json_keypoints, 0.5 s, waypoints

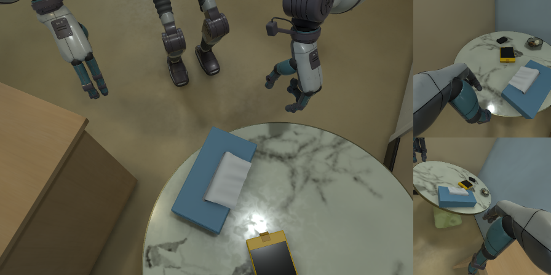R 550 -395 970, 0 0 -100, 100 0 0, 119, tips 21 -14 152, 30 130 154, 6 130 155. L 781 40 909, -12 -36 -93, -92 -31 24, 39, tips 21 -17 153, 21 -97 154, 8 -54 93. Camera 1096 -263 1656, -35 10 -93, 36 93 -4
{"right": {"points": [549.9, -394.8, 1089.8, 480.3, -395.0, 969.9, 619.3, -394.9, 969.8], "thumb": [21.3, -13.5, 151.9], "index": [30.0, 129.5, 153.6], "middle": [5.7, 130.2, 154.5]}, "left": {"points": [795.6, 82.5, 1020.3, 754.2, 30.4, 916.3, 807.9, 48.7, 902.2], "thumb": [21.1, -16.9, 153.2], "index": [21.3, -97.1, 154.4], "middle": [8.2, -54.4, 92.8]}}

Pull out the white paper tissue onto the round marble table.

{"right": {"points": [550.0, -394.8, 1090.2, 480.4, -394.9, 970.2, 619.4, -394.8, 970.1]}, "left": {"points": [867.1, 55.7, 966.1, 838.6, -22.8, 877.5, 870.6, -4.9, 860.6], "thumb": [22.0, -29.4, 152.3], "index": [23.1, -82.5, 153.5], "middle": [8.2, -54.3, 91.7]}}
